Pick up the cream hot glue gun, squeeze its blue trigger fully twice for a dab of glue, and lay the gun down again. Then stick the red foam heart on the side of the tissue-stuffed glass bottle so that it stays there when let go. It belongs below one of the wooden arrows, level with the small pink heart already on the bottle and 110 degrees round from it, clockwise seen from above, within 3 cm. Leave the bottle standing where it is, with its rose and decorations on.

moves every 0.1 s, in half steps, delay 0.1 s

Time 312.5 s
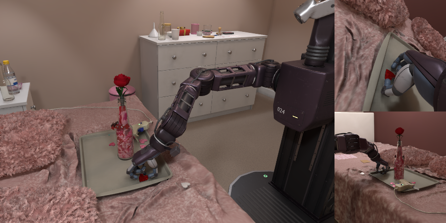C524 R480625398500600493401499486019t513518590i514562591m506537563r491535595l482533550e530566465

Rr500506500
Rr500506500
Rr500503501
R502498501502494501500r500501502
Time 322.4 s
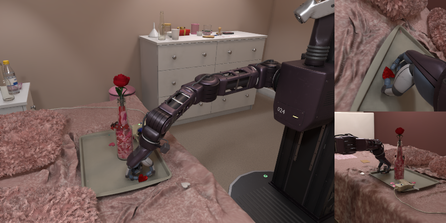C524 R479625399521598505405521478015t514520591i514557592m505538554r491535548l482534544e534569456

R500500500499506494500
R500500500492504501500
R500498500484502510500
R500498500477496515500
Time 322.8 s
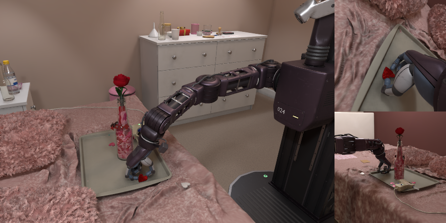C524 R479625399522598501404521480015t514520591i514557592m505538554r491535548l482534544e532569459

R503496500477492515500e475488562
R503498500484492510500t500502500i499503501m500500506r500499504l500499504
hold
Rm500500505
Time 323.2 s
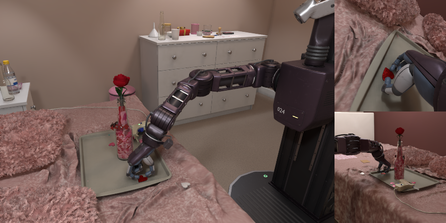C524 R479625399514599490404511474011t514522590i515555591m505537557r491535550l482533546e529567467

Rm500499504r500500502
Rl500500501
R503498500503500503500t500495500i500505500r500500502l500500501
R503500500507498511500l501500501
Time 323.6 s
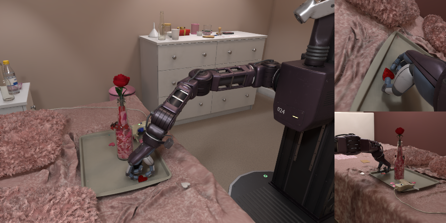C524 R479625398513599490404510474014t514521590i514558592m505536562r491534554l482533549e529567467

R504500498512496517500l501500501
R505500497515496520500r500500501
R505502497515498517500l500500501
R504504498r500499501
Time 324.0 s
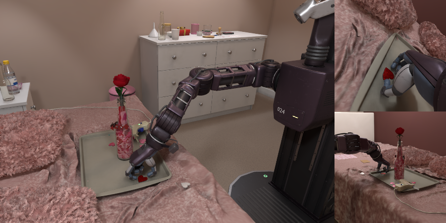C524 R479626398502600499404501472019t514517590i514562592m505536563r491534555l482533550e530566466

R502506501
hold
hold
Rt500502500i500498500
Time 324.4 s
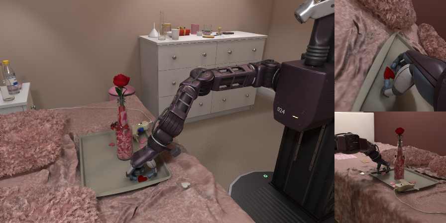C524 R479626399500600500404500472019t514518590i514561592m505536563r491534556l482533550e530566465

hold
R501500498t500504499i500495498m500500498r500500498l500500498
Rt500504499m500500497l501500498
Rt500504499i500497499r500500497
Rm500500497l501500498
Rt500504499i500497500m500500497r500500498
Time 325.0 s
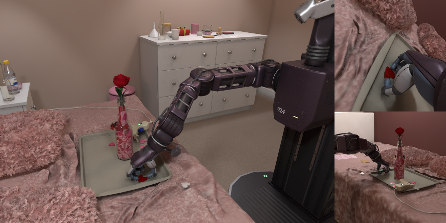C524 R479627399501600500404501472016t514519590i514558591m505536560r491534553l482533548e530566465

R501500498r500500498l500500498
Rm500500497r500500498l500500498
Rr500500498
R501502498m500500498r500501498l500501498
Rm500501498
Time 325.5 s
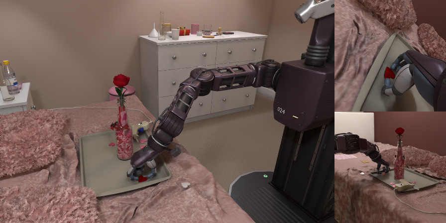C524 R479626398500600500404500473015t514520591i514558591m505537555r492534550l482534545e530566465

hold
hold
Rr500501499l500501500
hold
hold
R503502500
hold
hold
Rr500500502
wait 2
Rr500500502
hold
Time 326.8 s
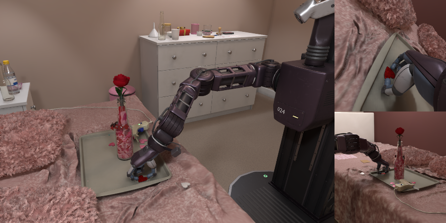C524 R479626399500600500404500472016t514520590i514558591m505538554r492535552l482535544e530566465

hold
Rr500500502
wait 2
Rr499500503
hold
Rr500500503
Rr500500502
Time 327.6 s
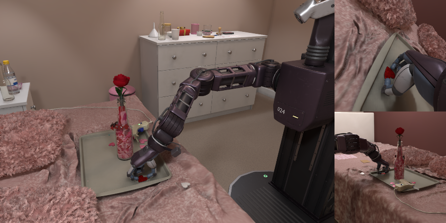C524 R479626399500600500404500472016t514520590i514558591m505538554r491535556l482535544e530566465

Rr500500502
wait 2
R502504501498500509500r500498503
R503504500496500515500
R503504500497500513500r500498503
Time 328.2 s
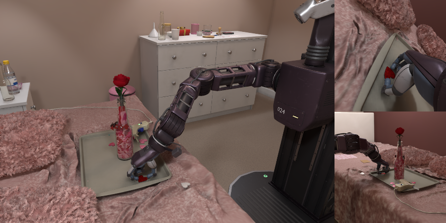C524 R479626398496600498404495472016t514520590i514559592m505538554r491533560l482535544e529566467

Rr500498503
Rr500499503
R500504500r501499503
hold
Rr500499503
Rr500499503
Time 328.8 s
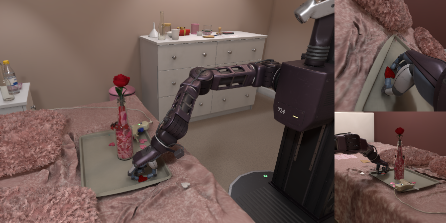C524 R479626399493600498404493473016t513520590i514559592m505538554r492530566l482535544e529566467

Rr500499503
Rr500499503
Rr500499503
Rr500499503
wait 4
R500502500501500496500
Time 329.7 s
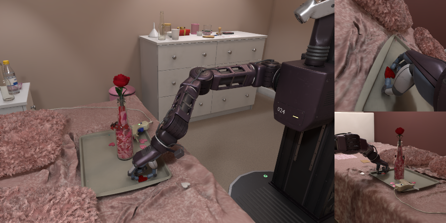C524 R479626399493600498404493473016t513520590i514559592m505538554r492529571l482535544e529566467

R500500500503500490500
R500500500504500488500
R500500500506500487500r500500504
R500498500504500485500
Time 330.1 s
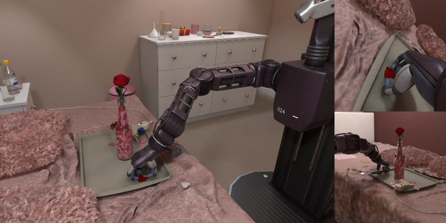C524 R479626399501600500404501472016t514520590i514558591m505538554r492529572l482535544e530566465

R500498500504502485500
R500498500504504485500r500500503
R501498498503504487500r500500503
R501500498502502491500r500500503
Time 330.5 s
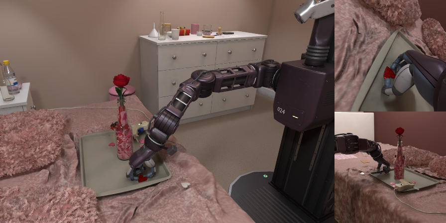C524 R479626399511599503404511474016t514520590i514558591m505538554r492529577l482535544e531567461

R501500498
hold
hold
R501500498503502497500
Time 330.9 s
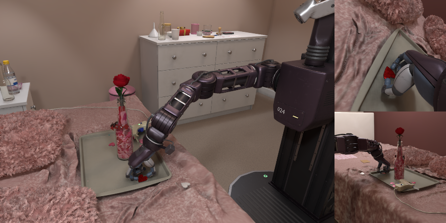C524 R479626399513599503404513475016t514520590i514558591m505538554r492529578l482535544e531567461

R501498498503504493500
R500498497504506488500
R500498497502508488500
hold
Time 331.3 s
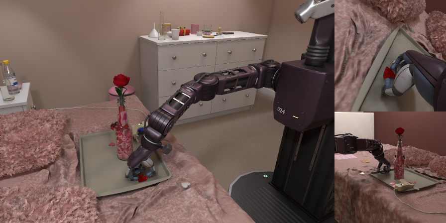C524 R479626398520598504404520478015t513520590i514558591m505538554r492529578l482535544e534568456

R501500498501502498500
hold
hold
R503500500500500500500r500502505
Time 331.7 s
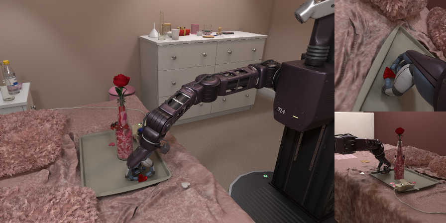C524 R479625398521598504404521479015t513520590i514558591m505538554r492529578l482535544e534569455

Rr500503505
Rr500503505
Rr499502504
Rr499501504
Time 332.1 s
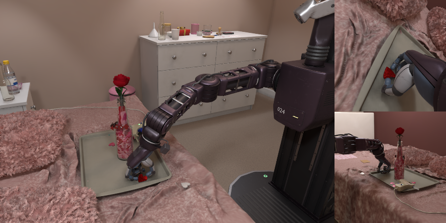C524 R479625398521598504404521479015t513521590i514558591m505538554r492532584l482535544e534568455

Rr500501504
Rr500501503
hold
hold
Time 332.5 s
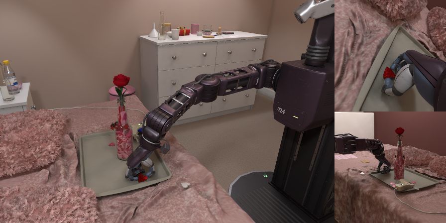C524 R479625398521598504404521479015t513521590i514558591m505538554r491533589l482535544e534568455

Rr500503504
hold
Rr500503504
Rr499503504
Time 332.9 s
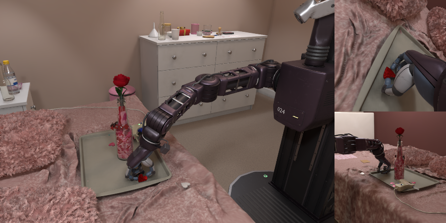C524 R479625398521598504404521479015t513521590i514558591m505538554r491536593l482535544e534568455

hold
hold
hold
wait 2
R501500498500492500500
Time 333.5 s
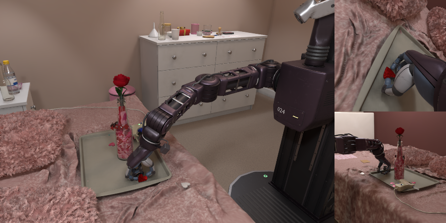C524 R479625398521598504404521479015t513521590i514558591m505538554r490538596l482535544e534568455

R501500498500486500500
R501500498500488500500
hold
hold
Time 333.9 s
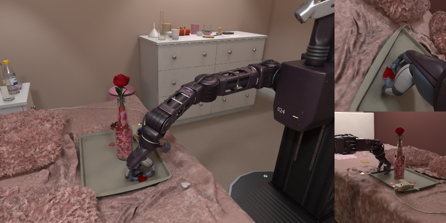C524 R479626398521598506406521473013t514523589i514557591m505538554r490538596l482535544e534569455

hold
R504498498499498507500t500494501i500505500m500499508r501493490l501498505
R504498498496496515500i499506500r502492467e485486529
R503498500495496519500r501498463l500499505
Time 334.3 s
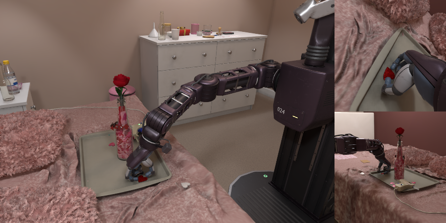C524 R479626398516599505406517472017t514519590i514561591m505536560r492530582l483533548e532568458

R503498500493496518500i500501500m500500503r500504474
R503496500495496516500
R504496501495496516500
R504498501495496516500
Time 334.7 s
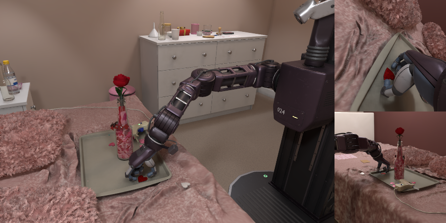C524 R479625398504600502405505469020t514517590i514562591m505536563r492534556l482533550e530565464

R503498500495496516500
R504502498497496510500
R503504500
hold
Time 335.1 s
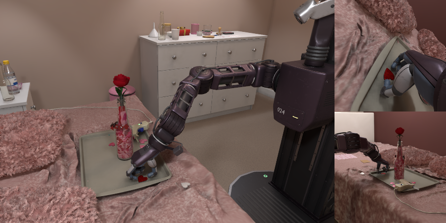C524 R479626398497600499406497466020t514517590i514562591m505536563r492534556l482533550e529565467

R501502498
R501500498
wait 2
R503500500
R504502501
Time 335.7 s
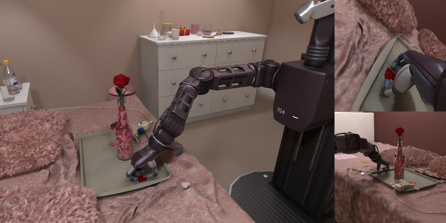C524 R479626398497600499406497466020t514517590i514562591m505536563r492534556l482533550e529565467

R504502501499502502500
hold
R501502498
hold
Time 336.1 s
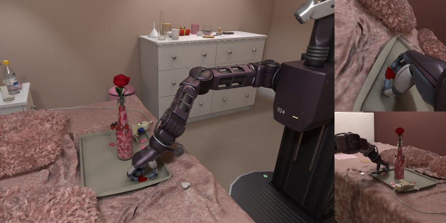C524 R480627398496600498406496467020t514517590i514562591m505536563r492534556l482533550e529565467

hold
hold
Rt500504501i500495501
hold
Rt501502501i500499500
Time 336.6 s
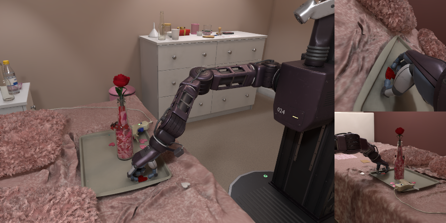C524 R480626398497600498406496467016t514519590i514559592m505536563r492534556l482533550e529565467

Rt500502500i500498499m500500499r500500499l500500499
Rt501503499i501497498m500500497r500500497l500500498
hold
Rt501504499i501496499m500500497l501500498
Rm500500497r500500498l501500498
Rr500500498
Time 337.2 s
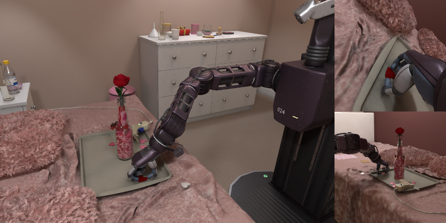C524 R480627398497600498406496467015t514520590i514559591m505536559r492534553l482533547e529565467

Rm500500497r500500498l500500498
hold
Rm500500498r500500498l500500498
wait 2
R503500500t500502500i500498500
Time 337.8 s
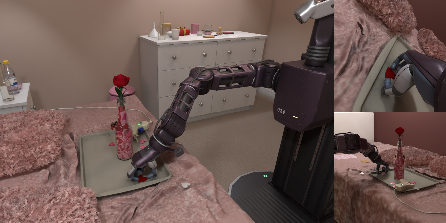C524 R480626398496600498406496467015t514520590i514559592m505536555r492534550l482533545e529565467

R504498498t499500500i500499500r500500501l500500501
R503498500t500498500i500502500
R502496501
R500498503
Rt500499500m500500502r500500501l500500501
Rm500500504r500500502
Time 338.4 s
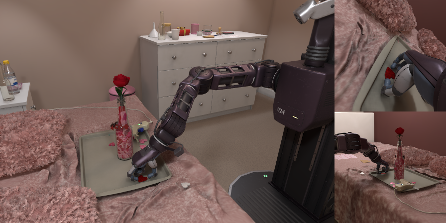C524 R480626398496600498406496467018t514518590i514561591m505536555r492534551l482533546e529565467

Rm500500505r500499502l500500502
Rm500500505r500500502l500500502
Rr500500502l500500502
hold
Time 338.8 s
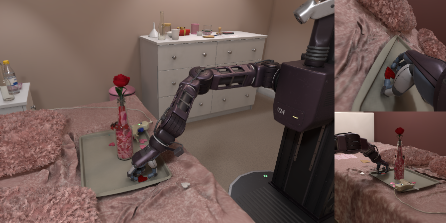C524 R479626398496600498406496467018t514518590i514561591m505536561r492533553l482533548e529565467

Rt500501500i500499500r500500502l501500502
R500500500t500504500i500496499m500500499r500501500l501500500
Rt500501500i500499500m500500501r500500501l500500501
R503502500t500503499i500497499m500500499r500500499l500500499
Rt500504499i500497499m500500497r500500498l500500498
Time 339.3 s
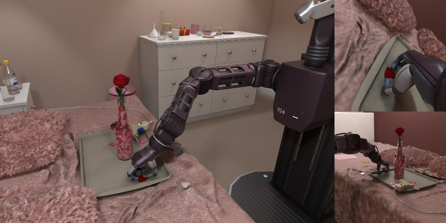C524 R479627398496600498406496467015t514520590i514559591m505536562r492534555l482533549e529565467

Rm500500497
Ri501496499m500500497r500500498l500500498
Rm500500497r500500498l500500498
Rr500500498
Rm500500497r500500498l500501498
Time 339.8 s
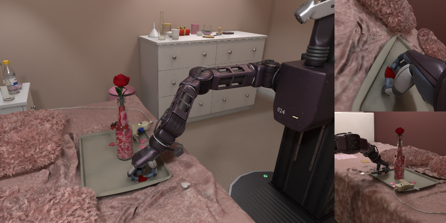C524 R479627398496600498406496467015t514521590i514559591m505536557r492534551l482533546e529565468

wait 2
Rt501505499i501494498m500501499r499501498l500501499
Rt501506499i501493498m500501499
Rm500501499l500501499
Rm500501499r500501499l500500499
Rr500501499
Rm500500499
Rr500501499
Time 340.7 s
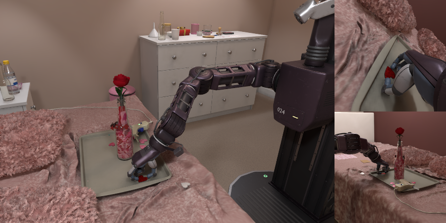C524 R479627399496600498406496467016t514521590i514559591m505538553r491536547l481535543e529565468

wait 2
R501502498501500498500
R501500498503500497500
R501500498502500494500
R501500498503500493500
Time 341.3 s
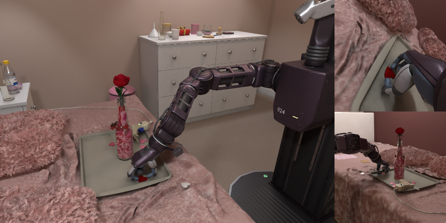C524 R479626398499600499405499467016t514520591i514559591m505538553r491536547l481535543e529566467

R501500498503500493500
R501500498502500494500
R501500498502500494500
R501500498502500494500
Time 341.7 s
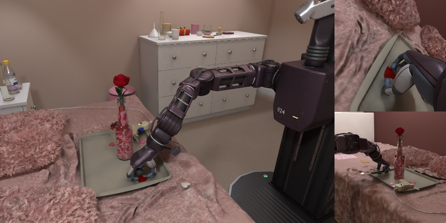C524 R479626398503600501406503467016t514520591i514559591m505538553r491536547l481535543e530566465

R501500498503502493500
R503500500503502493500
Rt501508497
R503500500
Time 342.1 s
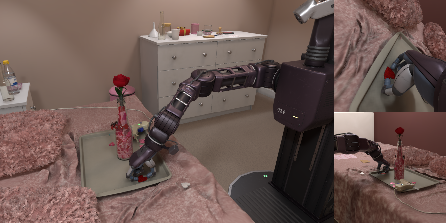C524 R479626398508600503406508468016t514520591i514559591m505538553r491536547l481535543e530566463

hold
hold
R501500498501502496500t501506497i501494499
R501500498502502494500i501495499
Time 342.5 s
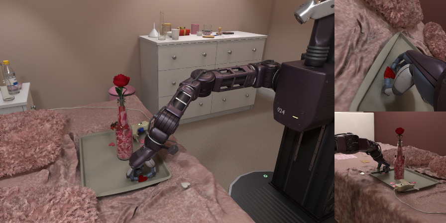C524 R479626398509600503405509469016t514520591i514559591m505538553r491536547l481535543e531567463

R501500498502504491500
R501500498502504491500t501505498i500496499
R500500497503504493500
R500500497503504493500
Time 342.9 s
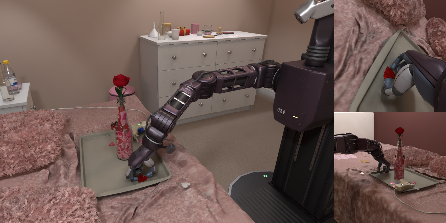C524 R479626398514599504405515471016t513520590i514559591m505538553r491536547l481535543e532567460

R500500497502504494500
R500500497502504494500m500500501
R500500497502504494500
R500500497502504494500i500497500r500500501
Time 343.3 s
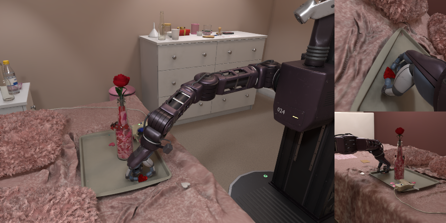C524 R479626398519598505405520474015t513520590i514558591m505538553r491536547l481535543e533568456

R501500498501504496500
Rl501500501
hold
hold
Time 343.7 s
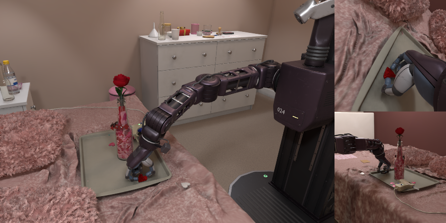C524 R479625398521598505405522476015t514521590i514558592m505538554r492536548l482535544e534568455

hold
R500504500501502498500t501503500m500500501
R500502500503504497500
R501502498501506496500
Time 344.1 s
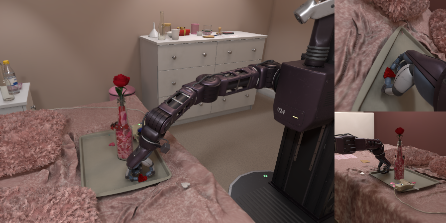C524 R479625398522597505405523477015t514521590i514558592m505538554r492536548l482535544e535569453

R501504498501506496500r500499501
hold
R501504498501502498500
Rt501502500m500499501l500499501
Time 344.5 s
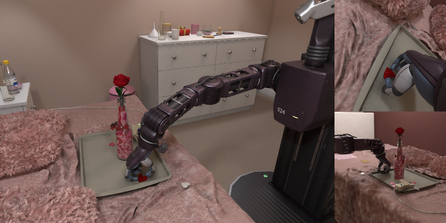C524 R479625398525597505405525479014t514521590i514558592m505538555r492535549l482535544e536569451

hold
hold
Ri500499500r500500501
hold
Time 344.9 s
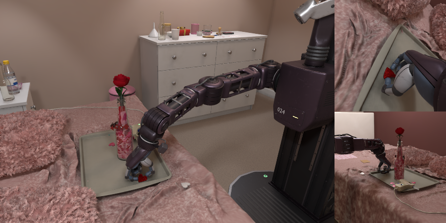C524 R479625398525597505405525480014t514521590i514558592m505537555r492535549l482534545e536569450

Rr500500501
Rr500500501
Rr500500501
Rt500501500r500500501
Rr500500501
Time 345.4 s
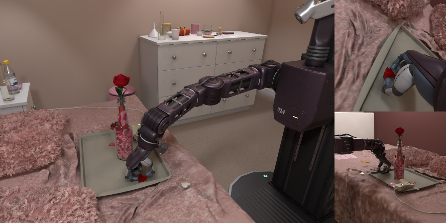C524 R479625398525597505405525480014t513521590i514558592m505537555r492535551l482534545e536569450

Rr500500502
hold
hold
Rr499500506
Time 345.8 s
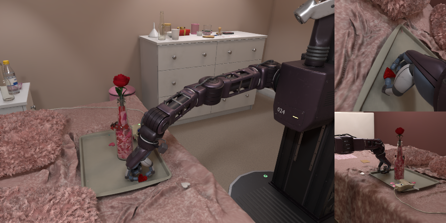C524 R479625398525597505405525480014t513521590i514558591m505537555r492535553l482534545e536569450

hold
Rt501502499r500501506
Rr500500505
Rr500499504
